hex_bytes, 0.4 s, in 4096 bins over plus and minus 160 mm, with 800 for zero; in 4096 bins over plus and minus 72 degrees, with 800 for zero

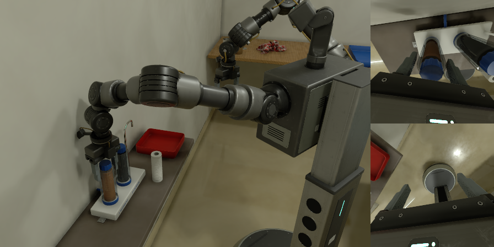R 195 620 1409, 0 100 0, 79 0 62, 110. L -271 693 894, 0 100 0, 59 0 80, 68. Base. Camera 854, 0 49 87, 100 0 0

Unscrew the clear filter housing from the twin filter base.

8008008008008008000008017FD7F97FB7FBD5360A800800800
